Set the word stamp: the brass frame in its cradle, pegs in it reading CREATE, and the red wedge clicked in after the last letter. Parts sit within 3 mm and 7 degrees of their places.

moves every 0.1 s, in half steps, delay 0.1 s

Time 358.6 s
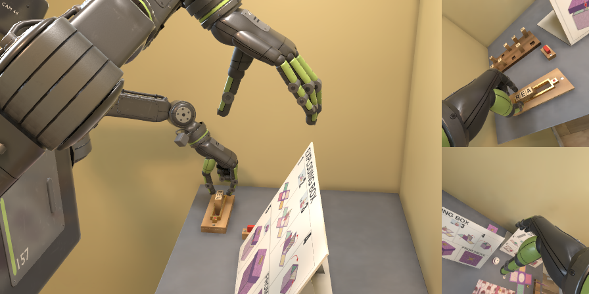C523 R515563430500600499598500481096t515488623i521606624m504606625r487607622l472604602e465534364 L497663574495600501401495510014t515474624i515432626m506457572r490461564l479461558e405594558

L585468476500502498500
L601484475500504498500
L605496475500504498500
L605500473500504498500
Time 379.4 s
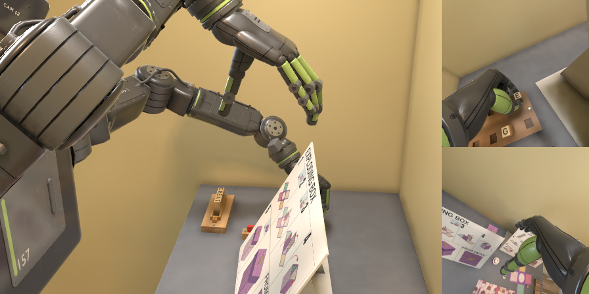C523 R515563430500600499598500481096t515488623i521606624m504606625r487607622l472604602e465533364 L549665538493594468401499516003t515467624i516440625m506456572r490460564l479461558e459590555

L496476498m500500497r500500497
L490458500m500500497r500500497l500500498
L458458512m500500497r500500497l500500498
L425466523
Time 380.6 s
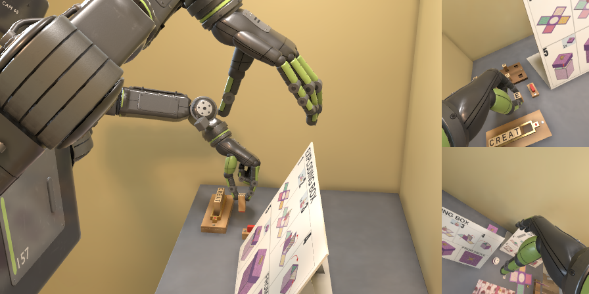C523 R515563430499600499598500481096t515488623i521606624m504606625r487607622l472604602e465533364 L507656553494594468401499515003t515466624i516440625m506456563r490458556l478458551e414596559

L447508516
L472516509
L490512502
hold
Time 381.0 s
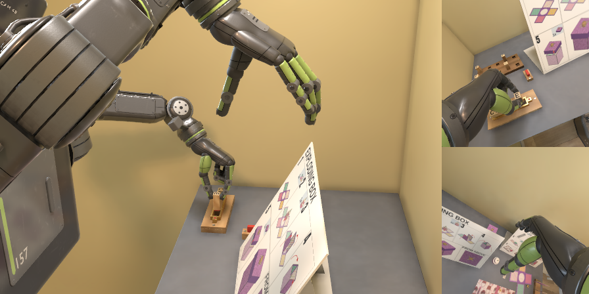C523 R515563430500600499598500481096t515488623i521606624m504606625r487607622l472604602e465533364 L494659557494594467401500515003t515466624i516440625m506455563r490457556l478458551e404597557

L500498498
hold
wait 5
L502498498
hold
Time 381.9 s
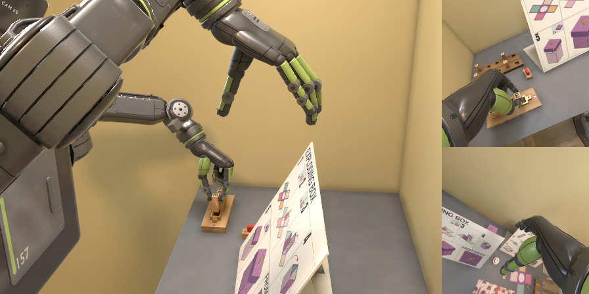C523 R515563430500600499598500481096t515488623i521606624m504606625r487607622l472604602e465533364 L494659557494594467401499515003t515466624i516440625m506455563r490457556l478458551e403597557

hold
hold
L500498498500496500500
L498498500500490500500
L498500502500490500500
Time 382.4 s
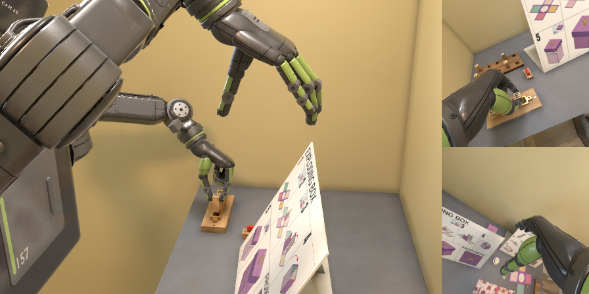C523 R515563430500600499598500481096t515488623i521606624m504606625r487607622l472604602e465533364 L494659557495594467401499514003t515466624i516440625m506455563r490457556l478458551e404597557

L498502500
L500506498
L500508498
L500508500
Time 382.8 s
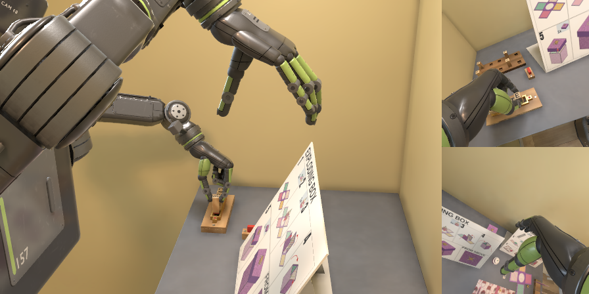C523 R515563430500600499598500481096t515488623i521606624m504606625r487607622l472604602e465533364 L494660558496594467400499510003t515466624i516440625m506455563r490457556l478458551e403597556

L500508500
L500508500
L500508500
L500508500t501495499i501506498
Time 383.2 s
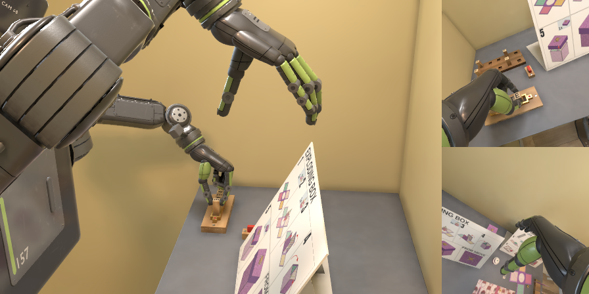C523 R515563430500600499598500481096t515488623i521606624m504606625r487607622l472604602e465533364 L494663558496594467400499510003t515466624i516440625m506455563r490457556l478458551e403598557

L500508500t500501500i500501500
L500506500t500502500i500498500
Lt500504500i500496500
Lt500505500i499493500m500500502r500501502l500501501
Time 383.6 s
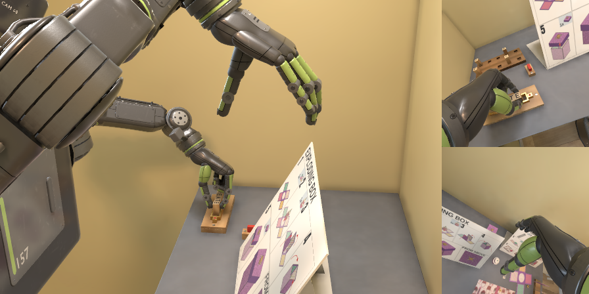C523 R515563430500600499598500481096t515488623i521606624m504606625r487607622l472604602e465533364 L494665558496594467400499510006t515469624i516439626m506455563r490457556l478458551e404599557

Lm500503504r500503503l501502505
Lm500500505r500502506l500501503
L498488498t500505500i500495500m500500504r500501504l501501505
L498470498m500498505l501501504
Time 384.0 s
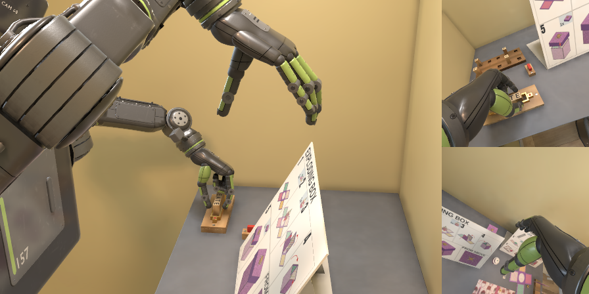C523 R515563430500600499598500481096t515488623i521606624m504606625r487607622l472604602e465533364 L494665558496594467400499510013t515473624i515432626m506457566r490460560l478460555e404599557

L513462483504500500500m500500506r500500502
L538468458514502499500r500500502l500501502e514482507
L557478439526504499500m500501503r500500502e533476513
L567490427536506496500r500500502
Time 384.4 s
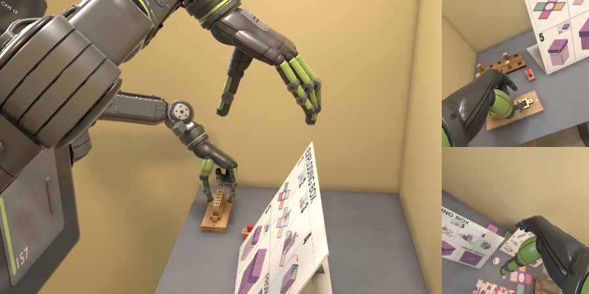C523 R515563430500600499598500481096t515488623i521606624m504606625r487607622l472604602e465533364 L498659555496596471401499510020t515477624i515428626m506456573r490460563l479461558e405596557

L569502427536506496500r500500502
L559514435530504497500
L542520454520504495500
L519524475512502495500
